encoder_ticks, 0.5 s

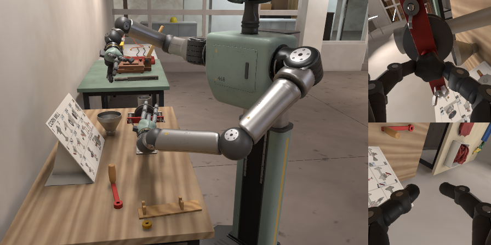R joints 99 115 -76 114 -71 48 30, 374 -453 392, 47 68 -56, -1 64 76, 24, tips 0 -22 145, 23 100 131, 0 20 146, -23 101 131. L joints 55 -1 -86 74 -33 39 20, 307 -328 200, -57 -82 -4, 30 -16 -94, 26, tips 0 22 144, 23 -87 141, 0 -21 146, -23 -89 140. Torso joints 715. Base. Camera 1074 724 696, -64 -68 -36, -73 69 1
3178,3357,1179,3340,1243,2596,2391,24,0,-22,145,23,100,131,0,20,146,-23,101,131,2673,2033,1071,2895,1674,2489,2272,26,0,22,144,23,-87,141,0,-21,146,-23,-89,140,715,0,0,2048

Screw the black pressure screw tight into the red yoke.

3179,3358,1179,3341,1244,2596,2391,24,0,-22,144,23,104,128,0,21,146,-23,103,129,2740,2058,930,2946,1905,2498,1709,12,0,-11,128,23,-81,144,0,24,117,-23,-87,141,715,0,0,2048
